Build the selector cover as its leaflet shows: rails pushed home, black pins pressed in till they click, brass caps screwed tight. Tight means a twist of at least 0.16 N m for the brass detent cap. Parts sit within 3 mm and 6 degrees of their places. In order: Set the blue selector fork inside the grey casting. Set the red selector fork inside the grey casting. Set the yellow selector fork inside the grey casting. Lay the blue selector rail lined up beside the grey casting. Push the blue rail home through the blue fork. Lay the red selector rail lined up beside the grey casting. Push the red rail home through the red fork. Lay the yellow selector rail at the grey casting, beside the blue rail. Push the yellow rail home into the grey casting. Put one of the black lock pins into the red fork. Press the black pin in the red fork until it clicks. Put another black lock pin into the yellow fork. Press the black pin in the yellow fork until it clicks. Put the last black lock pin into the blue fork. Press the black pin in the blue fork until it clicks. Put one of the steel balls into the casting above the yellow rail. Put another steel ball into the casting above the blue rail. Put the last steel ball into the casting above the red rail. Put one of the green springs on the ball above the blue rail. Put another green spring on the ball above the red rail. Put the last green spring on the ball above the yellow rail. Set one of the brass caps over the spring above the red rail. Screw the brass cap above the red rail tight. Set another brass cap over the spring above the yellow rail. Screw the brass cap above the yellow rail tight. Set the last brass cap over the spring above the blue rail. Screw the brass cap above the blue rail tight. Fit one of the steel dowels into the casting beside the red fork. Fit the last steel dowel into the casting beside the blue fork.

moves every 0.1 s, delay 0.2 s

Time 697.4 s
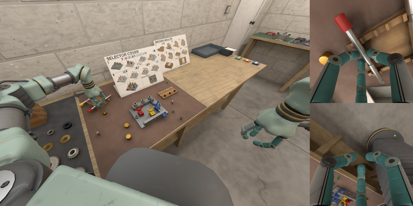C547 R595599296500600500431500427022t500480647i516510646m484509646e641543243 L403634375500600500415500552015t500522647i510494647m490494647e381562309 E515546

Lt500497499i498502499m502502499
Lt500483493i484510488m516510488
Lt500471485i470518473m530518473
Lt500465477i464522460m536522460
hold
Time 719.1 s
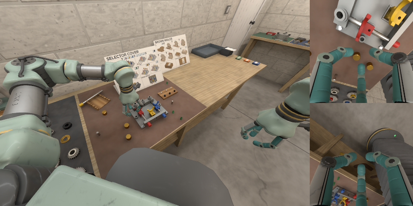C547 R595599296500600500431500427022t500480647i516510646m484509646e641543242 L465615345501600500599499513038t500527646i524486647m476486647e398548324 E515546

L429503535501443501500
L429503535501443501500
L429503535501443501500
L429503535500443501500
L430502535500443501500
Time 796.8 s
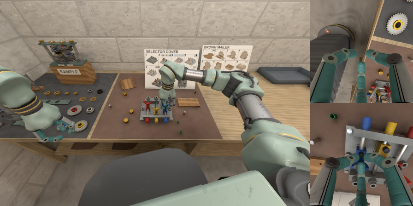C547 R516620357500600500406500535012t500486647i512507647m488507646e582564332 L408599301500600500433500574023t500520647i517490646m483490646e360544250 E488546

hold
hold
hold
hold
hold
hold
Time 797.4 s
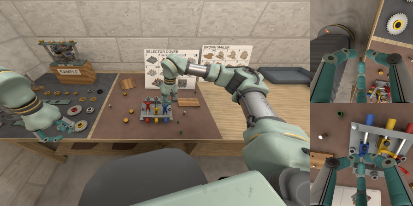C547 R518615359500600500406500535012t500486647i512507647m488507646e583560332 L408599301500600500433500574023t500520647i517490646m483490646e360544250 E488546

R502499499
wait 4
Rt500496502i503501501m497502502
Rt500480506i517510505m483510506
Rt500456506i538522506m462522506
Rt500447500i550529500m450529500
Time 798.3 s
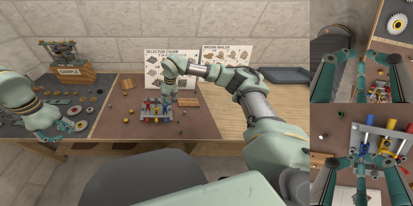C547 R519615359500600500406500535013t500485647i513507647m487507647e584560332 L408599301500600500433500574023t500520647i517490646m483490646e360544250 E488546

Rt500453494i542524494m457524494
hold
Rt500488496m489506495
hold
hold
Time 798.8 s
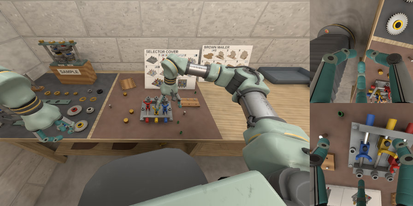C547 R519615359500600500406500535142t500420648i568539648m431539648e584560332 L408599301500600500433500574023t500520647i517490646m483490646e360544250 E488546

hold
R509498507t500513500i493496500m507496500
R519497516t500513500i489494500m511494500
R534496531t500511500i490494500m510494500
R545495541t500506500i491495500m510495500
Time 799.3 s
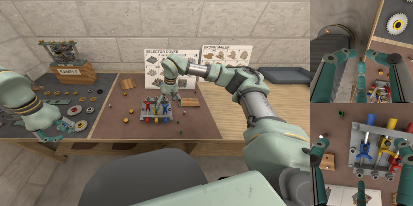C547 R519615359500600500406500535142t500421647i569540647m431540647e584559332 L408599301500600500433500574023t500520647i517490646m483490646e360544250 E488546

R554494550t500505500i490495500m510495500
R557493553t500505500i490494500m510495500
R555494551t500506500i491494500m510494500
R548498543t500507500i490494500m510494500
R533504529t500508500i490494500m510494500
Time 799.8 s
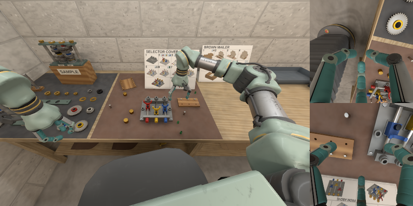C547 R538613378500600500406500535104t500437647i550529647m449530647e589556329 L408599301500600500433500574023t500520647i517490646m483490646e360544250 E488546

R518510515t500508499i490495497m510494497
R507511504t500508500i490494493m510494493
R502509500t500508500i490494489m510494489
R500506499t500509499i489494489m511494489
R500505499t500511493i490494492m510494492
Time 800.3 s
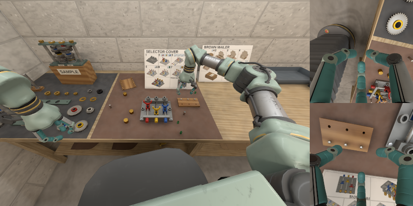C547 R549616387500600500406500535071t500449647i535520642m466520642e589556329 L408599301500600500433500574023t500520647i517490646m483490646e360544250 E488546

R500505498t500512489i491495496m509495496
R500505499t500512488
R500505499t500511492i495497500m504497500
R500504499t500509496i496498500m504498500
R500504499t500507499i496498500m504498500
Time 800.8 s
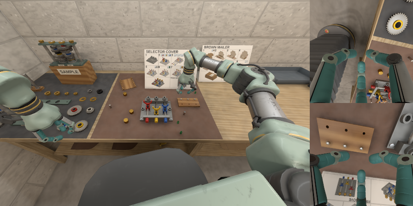C547 R549618387500600500406500535039t500467635i521512632m479512632e589558329 L408599301500600500433500574023t500520647i517490646m483490646e360544250 E488546

R500504499t500505500m503498500
R500505498t500504500i498499500
R501505498
R501505498t500504498i496498497m504498497
R501504499t500500499i499500500m501500500
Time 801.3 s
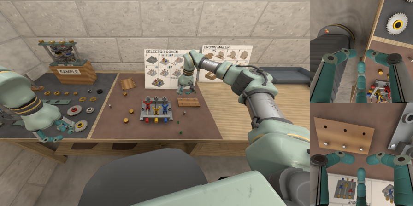C547 R548621387500600500406500535025t500477633i517510632m483510632e589559329 L408599301500600500433500574023t500520647i517490646m483490646e360544250 E488546

R500504499t500503499i496497498m504498498
R500504499t500502501i502501501m499501501
R500504499t500502500i498499499m502499499
R500505499t500501501i502501502m498501502
R500505499i502501501
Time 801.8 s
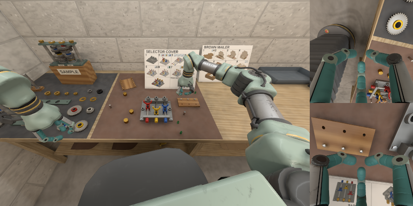C547 R548623387500600500406500535019t500480632i514508631m486508631e589561329 L408599301500600500433500574023t500520647i517490646m483490646e360544250 E488546

R501505499m498501501
R501504499
R501504499
R500504498
R500505498
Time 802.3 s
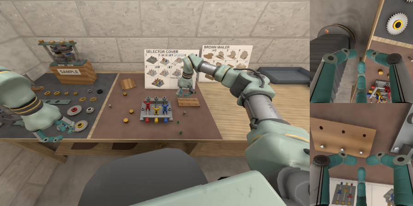C547 R549625387500600500406500535022t500481633i517510632m484509632e589562329 L408599301500600500433500574023t500520647i517490646m483490646e360544250 E488546

R500505499
R501505499
R501504499
R501504499
R501504499
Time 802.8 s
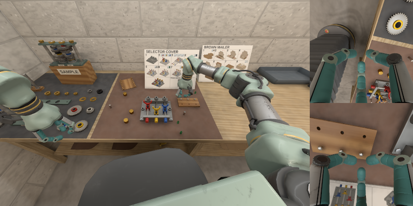C547 R548628387500600500406500535022t500481633i517510632m484510632e589563329 L408599301500600500433500574023t500520647i517490646m483490646e360544250 E488546

R500505499
R500503498
hold
hold
hold
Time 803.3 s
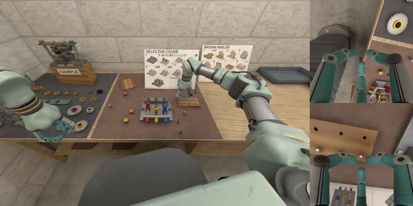C547 R548630387500600500406500535022t500481633i517510632m484510632e589565329 L408599301500600500433500574023t500520647i517490646m483490646e360544250 E488546

R500508499
R500517499
R500523499
R500521499
R500513499
hold
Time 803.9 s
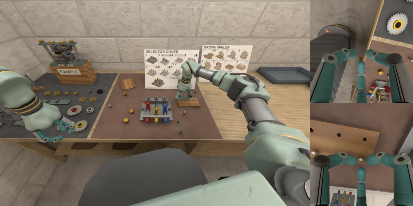C547 R548633387500600500406500535022t500481633i517510632m484510632e588567329 L408599301500600500433500574023t500520647i517490646m483490646e360544250 E488546

hold
Rt500504500i497498500m503498500
Rt500505500i496498500m504498500
hold
Rt500504501i496498501m504498501
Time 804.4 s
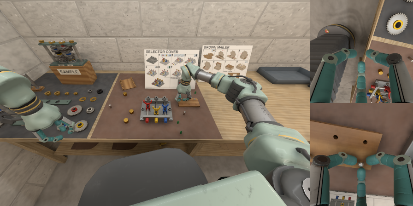C547 R548637388500600500406500535021t500482632i517510632m484509632e588569329 L408599301500600500433500574023t500520647i517490646m483490646e360544250 E488546

Rt500503501i496498501m504498501
Rt500498501m504498501
Rt500497500i496497500m499500500
Rt500502498i498499498m502499498
Rt500506497i497498497m504498497
